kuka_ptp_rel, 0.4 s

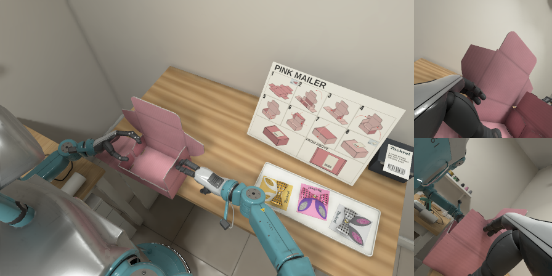R joints 70 67 -91 113 -11 34 72, 397 -118 110, 5 67 -74, 12 73 67, 96, tips 15 -12 123, 21 106 124, 4 106 125. L joints -10 28 0 117 104 -40 -2, 402 144 88, 4 -98 -20, -99 -1 -15, 62, tips 15 -9 124, 21 -85 126, 4 -86 126. Torso joints 262. Base. Camera 141 -369 873, 46 31 -83, 49 -87 -6

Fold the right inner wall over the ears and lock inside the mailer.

R: PTP_REL {A1 1.47, A2 -6.03, A3 -0.87, A4 -5.13, A5 1.04, A6 4.88, A7 -3.59}
R: SET_thumb({thumb_x 0.0, thumb_y 1.1, thumb_z 0.5})
R: SET_index({index_x 1.0, index_y -3.2, index_z 1.1})
R: SET_middle({middle_x 0.0, middle_y -1.1, middle_z 0.0})
L: PTP_REL {A1 0.03, A2 -0.08, A3 -0.03, A4 -0.17, A5 0.04, A6 -0.07, A7 -0.15}
L: GRIP(46.9)
L: SET_thumb({thumb_x 6.7, thumb_y -13.9, thumb_z 1.5})
L: SET_index({index_x 0.0, index_y 6.4, index_z 0.0})
L: SET_middle({middle_x 0.6, middle_y 3.2, middle_z -0.6})
